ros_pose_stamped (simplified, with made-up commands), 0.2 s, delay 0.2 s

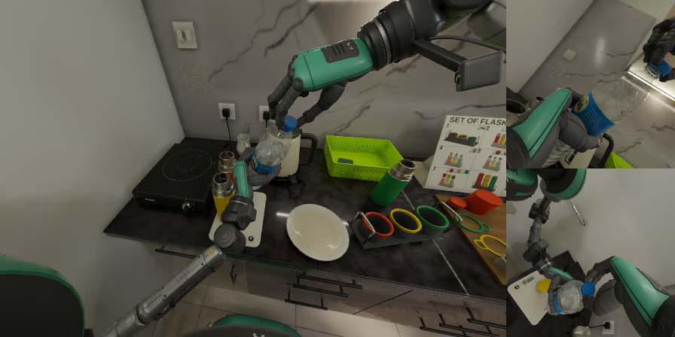R 398 -5 405, 27 32 -91, -33 92 22, 22, tips 13 28 123, 24 65 125, 6 66 125, -10 43 55, -22 42 50. L 458 33 263, 77 -64 0, -57 -69 -44, 56, tips 14 -14 124, 20 -91 128, 3 -78 126, -12 -84 122, -28 -86 109. Base. Head 10 40. Camera 101 14 550, 73 13 -67, 17 -99 -1
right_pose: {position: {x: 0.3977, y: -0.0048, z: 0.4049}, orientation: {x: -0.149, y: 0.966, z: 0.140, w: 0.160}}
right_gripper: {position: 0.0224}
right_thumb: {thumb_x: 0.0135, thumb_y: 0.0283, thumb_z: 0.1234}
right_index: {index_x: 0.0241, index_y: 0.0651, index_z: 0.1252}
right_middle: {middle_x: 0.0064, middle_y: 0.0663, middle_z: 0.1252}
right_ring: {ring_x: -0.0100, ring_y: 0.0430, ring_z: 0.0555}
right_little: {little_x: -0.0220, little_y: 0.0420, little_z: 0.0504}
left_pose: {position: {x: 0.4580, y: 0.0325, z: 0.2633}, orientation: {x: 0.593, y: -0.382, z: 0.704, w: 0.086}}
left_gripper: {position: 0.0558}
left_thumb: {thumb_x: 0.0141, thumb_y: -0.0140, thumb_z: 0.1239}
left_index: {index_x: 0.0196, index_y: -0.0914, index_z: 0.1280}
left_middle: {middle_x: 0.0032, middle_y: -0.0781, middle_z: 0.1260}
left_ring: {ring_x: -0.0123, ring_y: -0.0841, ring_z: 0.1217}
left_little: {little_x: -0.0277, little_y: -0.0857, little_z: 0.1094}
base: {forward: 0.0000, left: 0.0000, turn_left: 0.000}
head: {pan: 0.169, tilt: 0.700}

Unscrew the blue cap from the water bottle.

right_pose: {position: {x: 0.3961, y: -0.0039, z: 0.4059}, orientation: {x: -0.539, y: 0.815, z: 0.060, w: 0.203}}
right_gripper: {position: 0.0077}
right_thumb: {thumb_x: 0.0150, thumb_y: 0.0435, thumb_z: 0.1190}
right_index: {index_x: 0.0224, index_y: 0.0570, index_z: 0.1227}
right_middle: {middle_x: 0.0060, middle_y: 0.0568, middle_z: 0.1218}
right_ring: {ring_x: -0.0107, ring_y: 0.0435, ring_z: 0.0555}
right_little: {little_x: -0.0214, little_y: 0.0413, little_z: 0.0506}
left_pose: {position: {x: 0.4569, y: 0.0326, z: 0.2646}, orientation: {x: 0.594, y: -0.384, z: 0.702, w: 0.085}}
left_gripper: {position: 0.0403}
left_thumb: {thumb_x: 0.0175, thumb_y: -0.0478, thumb_z: 0.1170}
left_index: {index_x: 0.0208, index_y: -0.0824, index_z: 0.1291}
left_middle: {middle_x: 0.0043, middle_y: -0.0642, middle_z: 0.1228}
left_ring: {ring_x: -0.0122, ring_y: -0.0847, ring_z: 0.1217}
left_little: {little_x: -0.0278, little_y: -0.0857, little_z: 0.1094}
